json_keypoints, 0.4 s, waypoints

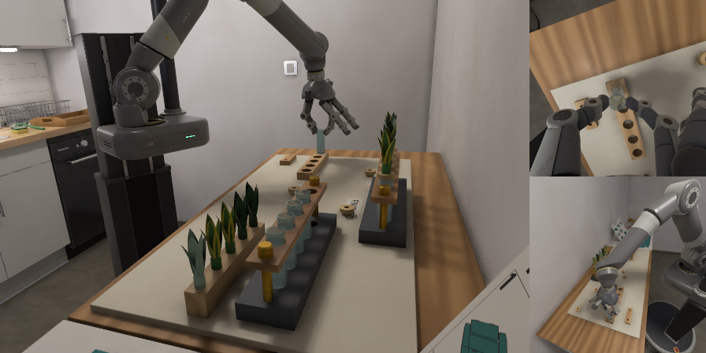R 248 569 127, -2 14 -99, 98 17 0, 25, tips 0 -26 176, 30 121 160, 0 22 178, -30 122 159. Camera 1143 -422 380, -74 60 -30, 64 77 -5
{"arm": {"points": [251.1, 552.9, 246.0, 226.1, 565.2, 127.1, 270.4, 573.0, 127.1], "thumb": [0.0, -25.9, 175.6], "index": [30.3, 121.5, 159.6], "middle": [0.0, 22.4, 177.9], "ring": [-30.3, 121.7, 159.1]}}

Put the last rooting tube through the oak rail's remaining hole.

{"arm": {"points": [253.0, 550.8, 276.9, 235.7, 564.5, 158.0, 264.6, 569.6, 158.0], "thumb": [0.0, -14.7, 172.5], "index": [30.3, 108.8, 168.7], "middle": [0.0, 4.3, 171.9], "ring": [-30.3, 108.9, 168.4]}}
